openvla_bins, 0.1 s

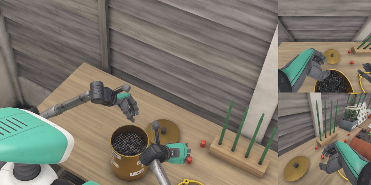R 139 212 1544, -1 8 100, 100 1 1, 30, tips 15 24 124, 21 69 125, 3 69 125, -13 70 122, -27 72 110. L -21 90 1561, 45 79 42, -24 56 -79, 28, tips 15 -25 124, 21 -68 126, 4 -69 126, -12 -69 122, -28 -70 109. Camera 1457, 2 -67 -74

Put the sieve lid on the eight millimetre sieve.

128 128 128 128 128 128 80 128 128 128 128 128 128 128 128 128 128 128 128 128 128 128 128 128 128 128 128 128 78 128 128 128 128 128 128 128 128 128 128 128 128 128 128 128
